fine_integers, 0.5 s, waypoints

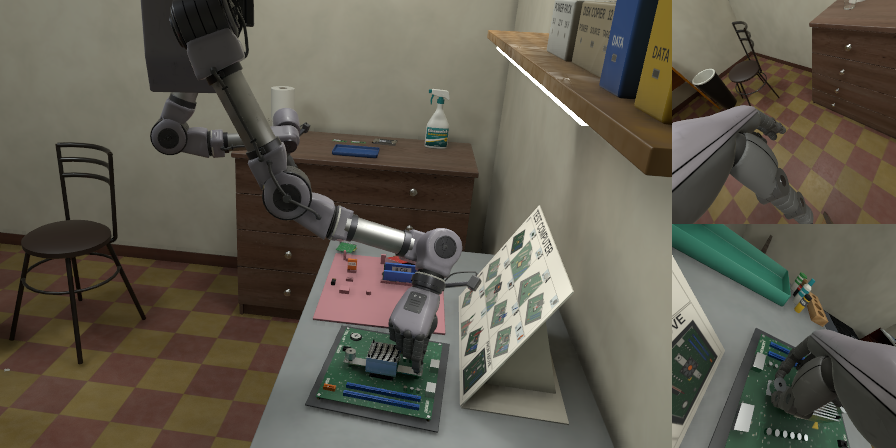R 432 -443 51, 0 0 -100, -59 -81 -1, 6, tips 14 32 124, 22 60 125, 5 45 62, -12 43 56, -28 40 51. L 219 359 139, 39 3 -92, 69 -67 27, 96, tips 15 12 123, 26 -105 124, 5 -106 125, -16 -106 122, -40 -102 103. Base. Camera 143 -1356 713, 12 92 -38, 99 -11 4
43183,-44319,5110,-29833,9704,-56,575,1406,3193,12410,2163,6033,12509,500,4503,6236,-1177,4272,5550,-2769,3987,5076,21899,35916,13915,26942,12077,5574,9600,1502,1197,12309,2592,-10543,12444,500,-10619,12530,-1612,-10640,12166,-3973,-10204,10318,0,0,0

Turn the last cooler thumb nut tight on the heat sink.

43205,-44120,5110,-25691,17964,47,0,1729,4469,12048,2072,4756,11996,500,4508,6232,-1155,4192,5605,-2719,3882,5238,21879,35904,13964,26944,12080,5561,9600,1500,1195,12310,2592,-10540,12445,500,-10616,12531,-1612,-10641,12165,-3972,-10202,10318,-1,0,0
